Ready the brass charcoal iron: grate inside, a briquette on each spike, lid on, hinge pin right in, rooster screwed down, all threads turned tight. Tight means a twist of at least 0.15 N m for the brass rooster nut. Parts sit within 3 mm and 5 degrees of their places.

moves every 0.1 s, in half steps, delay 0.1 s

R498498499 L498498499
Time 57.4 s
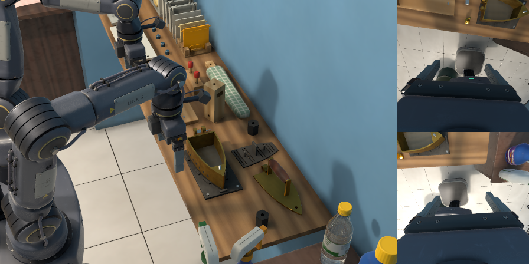C541 R479727493500600500538500408110e424658438 L450727572500600500538500408110e373657576

B503503500
B510512500
B519523500
B528534500
B535541500
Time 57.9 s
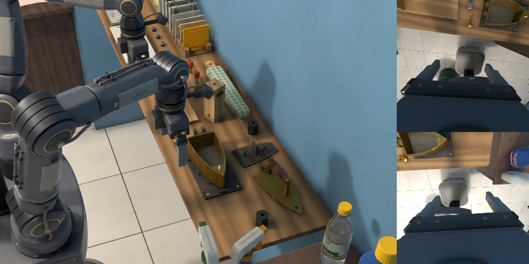C541 R481727501500600500538500408110e426658444 L453727579500600500538500407110e375657581

B538545500
B538545500
B536544500
B532538501
B524529501
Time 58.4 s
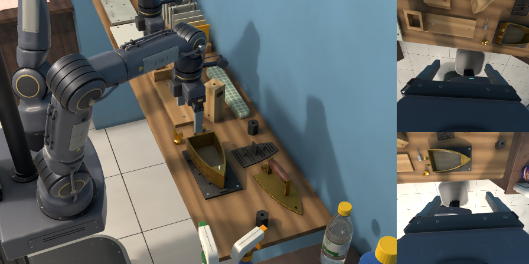C541 R491727531500600500538500408110e435658472 L462727610500600500538500408110e384657610

B516519500
R497500495
hold
hold
hold
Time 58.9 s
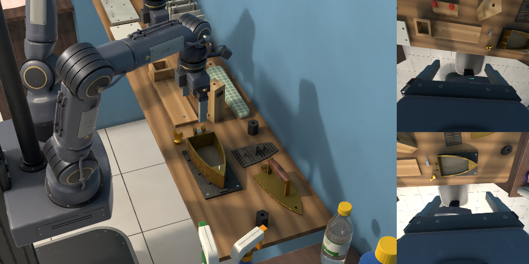C541 R493727538500600500538500408110e438658483 L464727617500600500538500408110e387657621

L501502504
hold
hold
R498496499500498500460 L496496499
R503488503500494500460 L494482505500498500500
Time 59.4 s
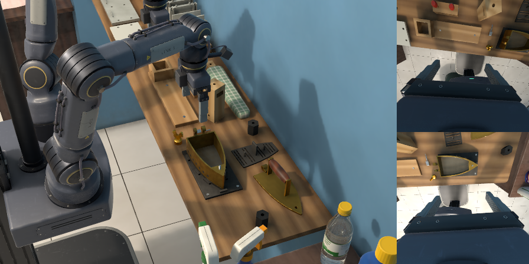C541 R493727538500600500538500408110e439658483 L464727617500600500538500408110e387657621

R512484508500486500460 L488472511500496500500
R529508520500466500460 L469482530500490500500
R547540530500448500460 L454502546500484500500
R559566538500438500460 L459518544500486500500
R567578540501430498460 L472524529500490500500
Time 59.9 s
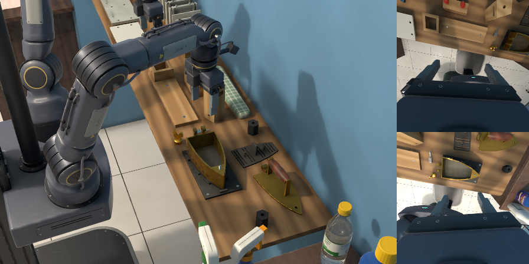C541 R501731544499600500564500423070e445659487 L458725624500600500546500411110e381657621

R567582540501428498460 L486520512
R569584541501426498469 L494514505
R567582540501428498500
R567582540501428498500
R568584543502426501500
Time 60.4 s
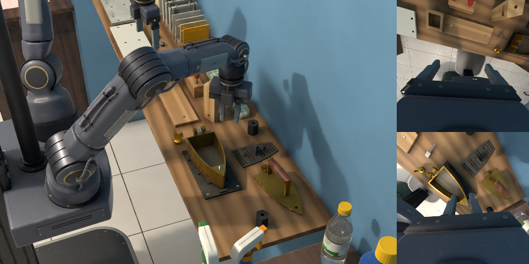C541 R520753555500600500598500479030e466670498 L455729627500600500549500413110e378657622

R567582540502428501500
R561578538501434498500
R551566531501444496500
R535552522501462498500 L496500499
R521540513501478498500
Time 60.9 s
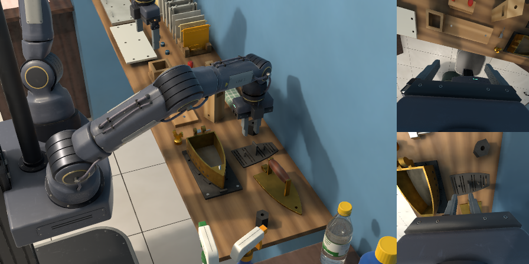C541 R536774564500600500593500537026e484689509 L456729627500600500548500413110e378657622

R509524505501490498500
R502514501
hold
hold
hold
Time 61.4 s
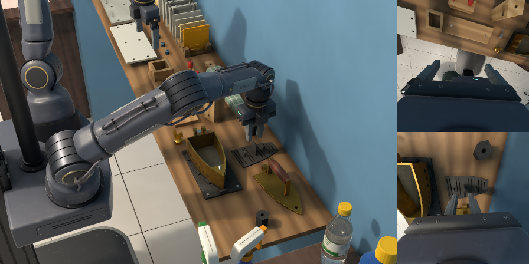C541 R538779566500600500590500543026e487694511 L455729627500600500548500413110e378657622

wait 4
R496498499 L497498497
hold
hold
hold
R502512501 L498498499
R506528502
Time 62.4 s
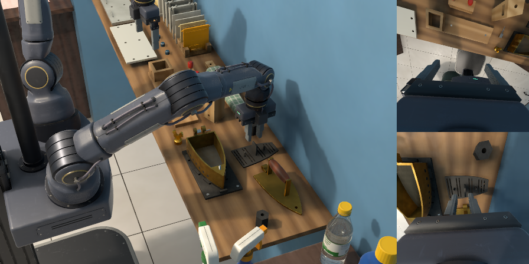C541 R538779566500600500590500543026e487694511 L455729627500600500548500413110e378657622

R506544502
R503550499500502500500
R500544500
R498532499
R498516499
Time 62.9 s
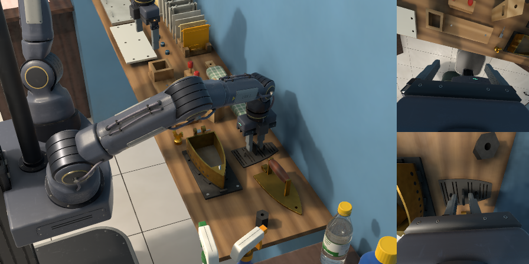C541 R539790566500600500591500542026e490700513 L455729627500600500548500413110e378657622

hold
hold
R498498499500500500474
hold
hold
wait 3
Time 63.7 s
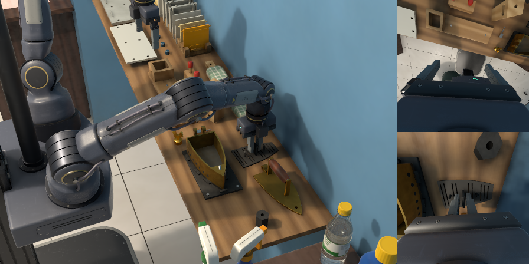C541 R539792566500600500591500542008e490701514 L455729627500600500548500413110e378657622

hold
hold
R498478499
R496454499500502500500
R489422496501514498500
R475404492501530498500e471446478 L496498499
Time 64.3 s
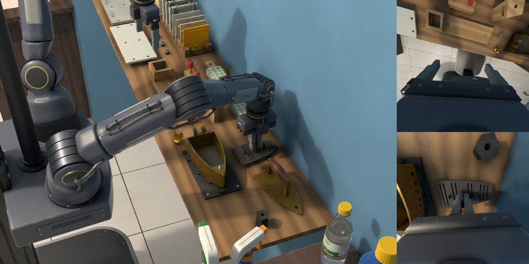C541 R539788566500600500591500542006e489698513 L455729627500600500548500413110e378657622

R458410487500552500500
R445432482502568501500
R437458480500576500500
R437476480499580502500
R438490482499578502500
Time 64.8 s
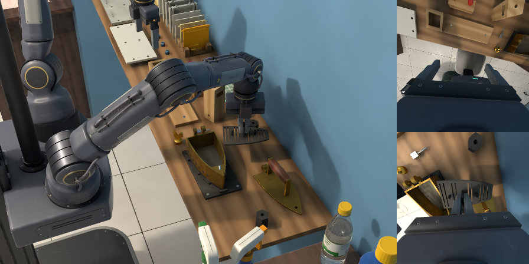C541 R527769562501600500600499493006e479682507 L455729627500600500548500413110e378657622

R439496481500578500500
R437498480500578500500
R439496481500578500500
R439498481500576500500
R447500483500568500500
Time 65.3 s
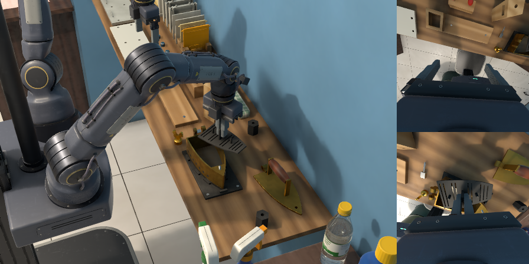C541 R511768558501600500570500429006e467671505 L455729627500600500548500413110e378657622

R458506487499552502500
R473512492499534502500
R485514495500518500500
R492512498
hold
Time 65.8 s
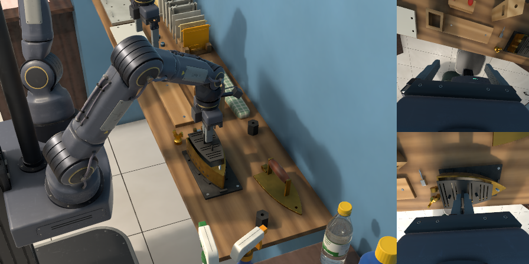C541 R502771555500600500535500406006e462667504 L455729627500600500548500413110e378657622

R500500500
hold
hold
hold
R500502500500502500500
R504508501
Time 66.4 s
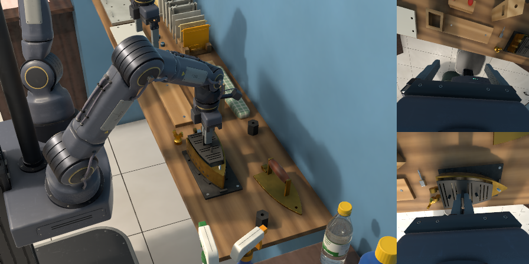C541 R502772555500600500535500406006e462667505 L455729627500600500548500413110e378657622

R504510501
R500510500
R498508499
R498508499
R498504499
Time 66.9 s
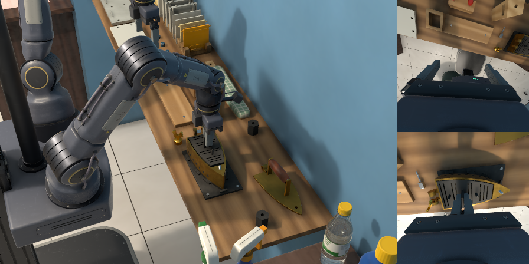C541 R503775555500600500534500406006e464668506 L455729627500600500548500413110e378657622

hold
hold
hold
R498514499
R498532499
R499546497
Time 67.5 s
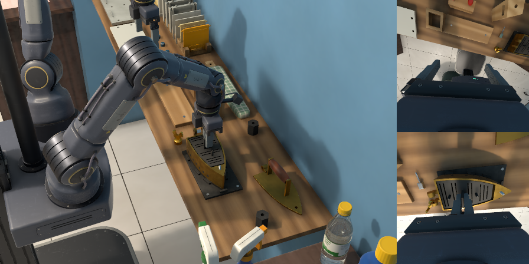C541 R503777555500600500534500406006e465669507 L455729627500600500548500413110e378657622

R499548497
R498538499
R498524499
R498508499
hold
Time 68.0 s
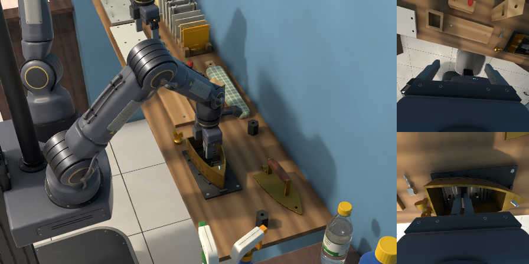C541 R503788555500600500534500406006e470673511 L455729627500600500548500413110e378657622

hold
R498502499500500500514
hold
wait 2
R499500497
hold
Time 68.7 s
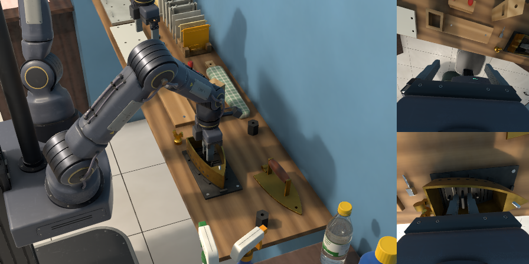C541 R503788555500600500534500406020e470674511 L455729627500600500548500413110e378657622

R498488499
R498472499
R499450502
R503432505501502498500
R522434522501506496538
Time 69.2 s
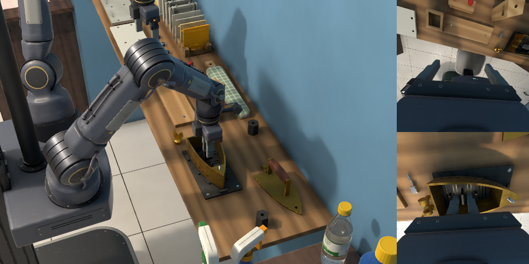C541 R503783555500600500534500406020e467671509 L455729627500600500548500413110e378657622

R553456552501512490500
R576482577500516485500
R583500583501518484500
R585506584503520484500e535548568
R585508584505520483500
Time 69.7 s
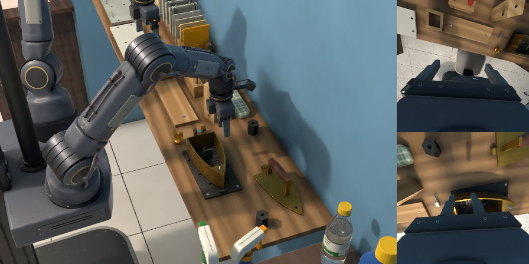C541 R517773570509600500523498403045e469674518 L455729627500600500548500413110e378657622

R582508579505518485500
R575508574505516485500
R559510559504512487500
R538516537503508490500
R521518519502504494500
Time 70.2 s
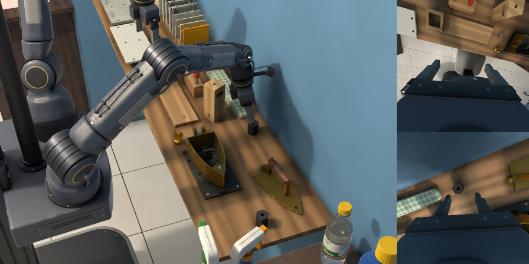C541 R537776590522598501508499400058e475689536 L455729627500600500548500413110e378657622

R508516507
R502510501
hold
hold
hold
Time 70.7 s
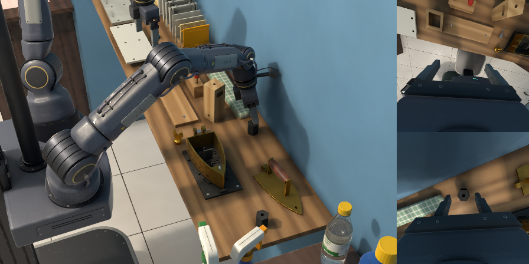C541 R540779593524597501506500400058e477693539 L455729627500600500548500413110e378657622

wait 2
R499510497500506500500
R497524497500510500500
R497536497501510498500
R497540497501508498500
R499534497
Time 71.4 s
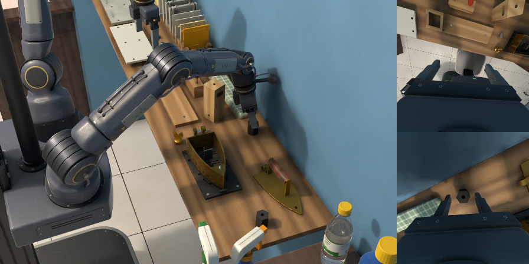C541 R540785593525597500500500400058e477694540 L455729627500600500548500413110e378657622

R499526497
R501512498
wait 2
R496498499500500500460
R498498499500500500460
R498498499500500500460
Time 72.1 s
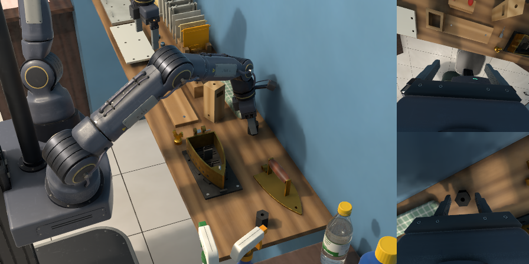C541 R540790593525597500499500400058e478697542 L455729627500600500548500413110e378657622

R499498497
hold
R499498497500500500460
R498498499500500500490
R498498499502500501490
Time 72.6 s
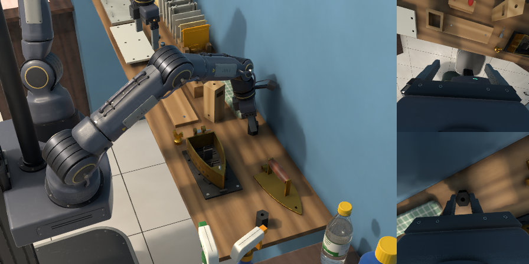C541 R540790592525597499499500400032e478697542 L455729627500600500548500413110e378657622

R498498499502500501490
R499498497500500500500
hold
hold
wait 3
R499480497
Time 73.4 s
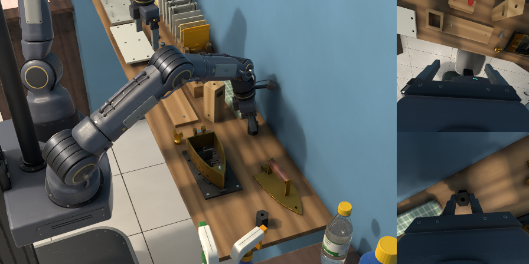C541 R540790593524597500499500400032e478697542 L455729627500600500548500413110e378657622

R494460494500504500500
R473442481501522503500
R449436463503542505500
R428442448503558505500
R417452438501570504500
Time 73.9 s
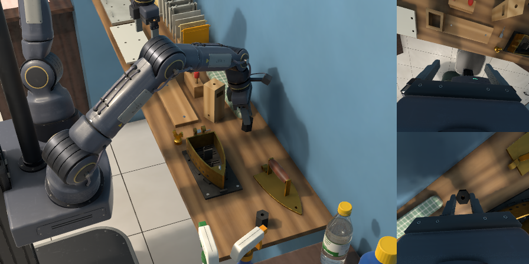C541 R533778587522597496478501402033e473688539 L455729627500600500548500413110e378657622

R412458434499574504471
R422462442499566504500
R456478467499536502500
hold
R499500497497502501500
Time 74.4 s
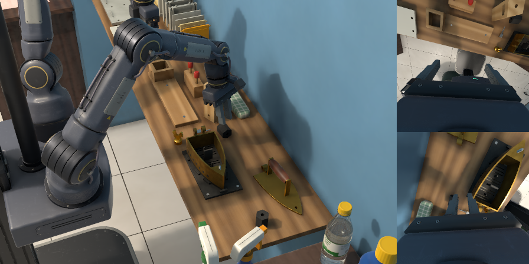C541 R516769575516598487434501425018e460673534 L455729627500600500548500413110e378657622

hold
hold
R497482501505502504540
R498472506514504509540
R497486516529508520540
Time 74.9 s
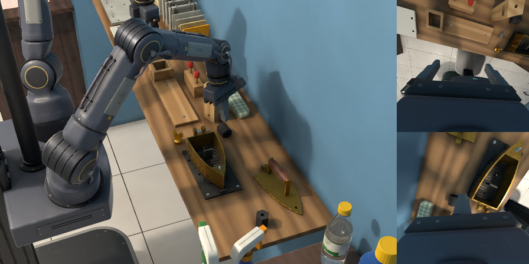C541 R516767576513598489433501426000e460673533 L455729627500600500548500413110e378657622

R497510524545512531540
R497522530555516538540
R496528532560516542500
R495530534561516547500
R497528535558516548500
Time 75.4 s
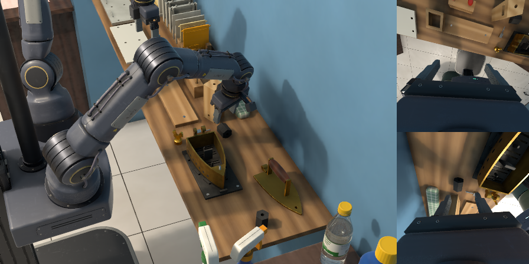C541 R515771583484593532423508437057e472677519 L455729627500600500548500413110e378657622

R498524533554514549500
R498522527549512545500
R498522518537508535500
R498526512524504522500
R498520508512502510500
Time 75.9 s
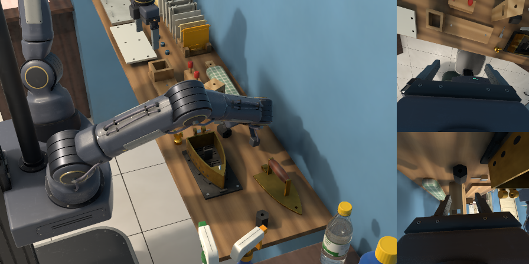C541 R515778590459561568415501447057e490698507 L455729627500600500548500413110e378657622

R497514501505502504500
R496506499
hold
R498500499
hold
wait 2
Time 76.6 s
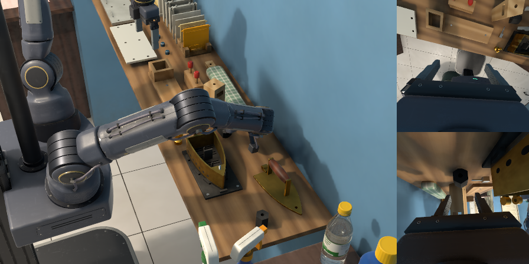C541 R515781591458557570414500448057e492703506 L455729627500600500548500413110e378657622

R500512500500498500500
R499528502
R499542502
R502546501
R500544500
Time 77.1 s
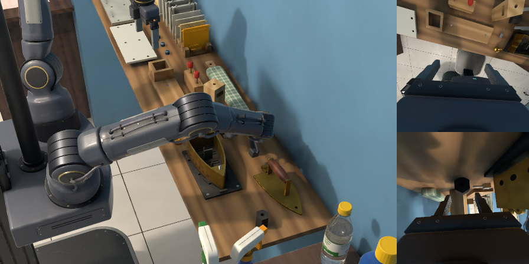C541 R516788591457557570415500447057e494707507 L455729627500600500548500413110e378657622

R498530499
R498514499
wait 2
R498498499500500500460
R498498499500500500460
R498498499500500500460
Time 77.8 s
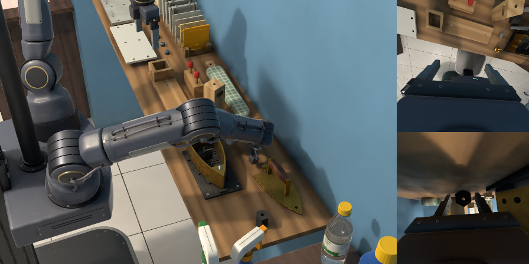C541 R516794591457557570415500447057e495712508 L455729627500600500548500413110e378657622

hold
R498498499500500500460
R498498499500500500490
R498498499500500500490
R498498499500500500490
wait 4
R498480499
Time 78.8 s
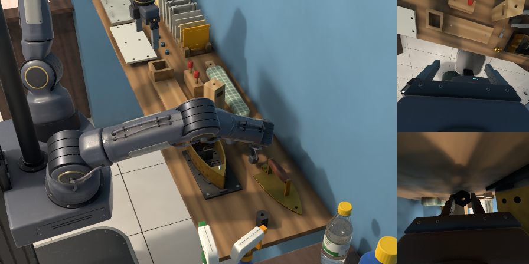C541 R516793591457557570415500447037e495712508 L455729627500600500548500413110e378657622

R501464496497500497500
R507458485481500488500
R515464473463500478500
R522480463449498469500
R527498454441498462500
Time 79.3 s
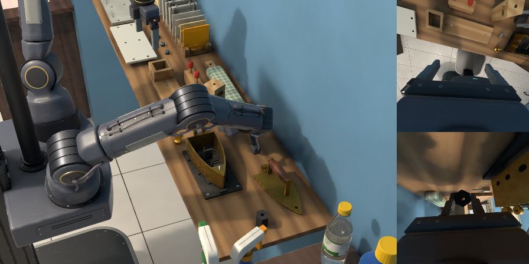C541 R517786588462570561415500448037e491700510 L455729627500600500548500413110e378657622

R530506451435500460500
R533502448434500458500
R533500448436500458500
R534498446436500458500
R533496448435500460500
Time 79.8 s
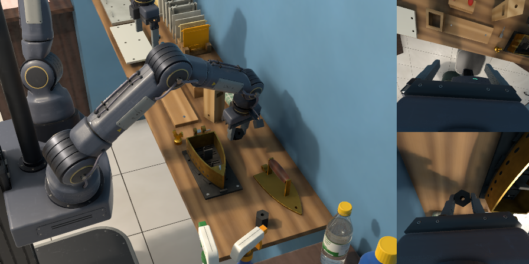C541 R526786576493599511415500447037e476686530 L455729627500600500548500413110e378657622

R533494448435500460500e451520596
R530496453439500462500e457532589
R523500459449500469500e465540577
R515518471465500478500
R507536483481500488500
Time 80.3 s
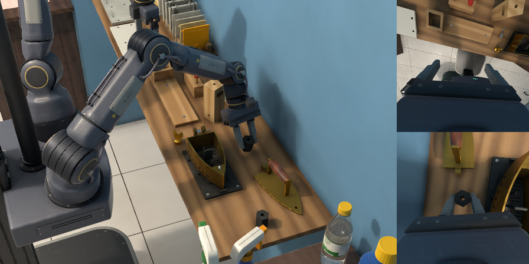C541 R534785563526588459415500447037e464690553 L455729627500600500548500413110e378657622

R502536492491500495500
R499526496496500499521
R499512497500500500500
hold
hold
